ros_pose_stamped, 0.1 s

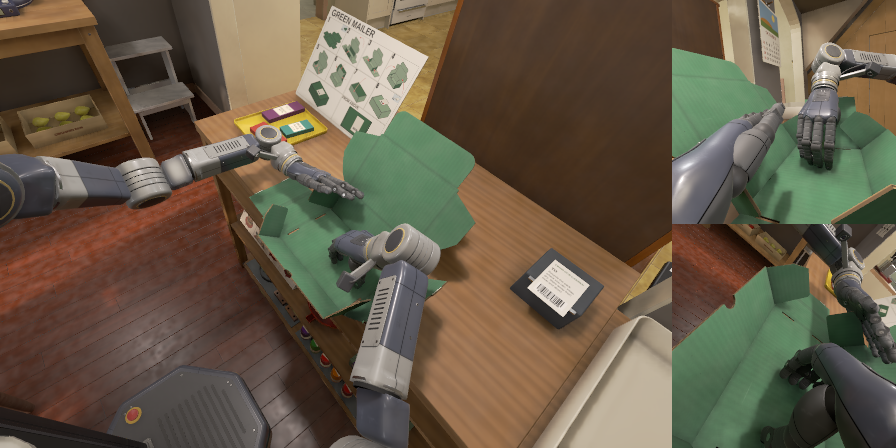R 541 -59 877, 1 0 -100, 5 100 0, 60, tips 15 9 125, 21 84 125, 4 84 125, -12 85 122, -27 87 109. L 576 85 909, -24 -74 -63, -54 64 -55, 29, tips 55 -104 74, 26 -141 100, 4 -153 102, -17 -145 98, -40 -123 85. Base. Camera 262 -302 1485, 44 46 -77, 78 -62 7
right_pose: {position: {x: 0.5406, y: -0.0593, z: 0.8773}, orientation: {x: 0.024, y: 1.000, z: 0.002, w: 0.004}}
right_gripper: {position: 0.0604}
right_thumb: {thumb_x: 0.0149, thumb_y: 0.0088, thumb_z: 0.1247}
right_index: {index_x: 0.0208, index_y: 0.0843, index_z: 0.1254}
right_middle: {middle_x: 0.0040, middle_y: 0.0840, middle_z: 0.1253}
right_ring: {ring_x: -0.0123, ring_y: 0.0849, ring_z: 0.1218}
right_little: {little_x: -0.0275, little_y: 0.0868, little_z: 0.1092}
left_pose: {position: {x: 0.5756, y: 0.0848, z: 0.9088}, orientation: {x: 0.214, y: -0.876, z: 0.368, w: 0.227}}
left_gripper: {position: 0.0285}
left_thumb: {thumb_x: 0.0554, thumb_y: -0.1036, thumb_z: 0.0744}
left_index: {index_x: 0.0265, index_y: -0.1410, index_z: 0.1002}
left_middle: {middle_x: 0.0044, middle_y: -0.1533, middle_z: 0.1017}
left_ring: {ring_x: -0.0174, ring_y: -0.1451, ring_z: 0.0976}
left_little: {little_x: -0.0399, little_y: -0.1227, little_z: 0.0853}
base: {forward: 0.0000, left: 0.0000, turn_left: 0.000}

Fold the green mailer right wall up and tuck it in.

right_pose: {position: {x: 0.5403, y: -0.0607, z: 0.8657}, orientation: {x: 0.026, y: 1.000, z: 0.004, w: 0.000}}
right_gripper: {position: 0.0573}
right_thumb: {thumb_x: 0.0169, thumb_y: 0.0128, thumb_z: 0.1246}
right_index: {index_x: 0.0218, index_y: 0.0844, index_z: 0.1254}
right_middle: {middle_x: 0.0032, middle_y: 0.0856, middle_z: 0.1262}
right_ring: {ring_x: -0.0124, ring_y: 0.0848, ring_z: 0.1217}
right_little: {little_x: -0.0275, little_y: 0.0871, little_z: 0.1092}
left_pose: {position: {x: 0.5579, y: 0.0901, z: 0.9101}, orientation: {x: 0.180, y: -0.883, z: 0.359, w: 0.242}}
left_gripper: {position: 0.0290}
left_index: {index_x: 0.0268, index_y: -0.1439, index_z: 0.0960}
left_middle: {middle_x: 0.0047, middle_y: -0.1526, middle_z: 0.1026}
left_ring: {ring_x: -0.0175, ring_y: -0.1450, ring_z: 0.0973}
base: {forward: 0.0002, left: 0.0001, turn_left: 0.000}
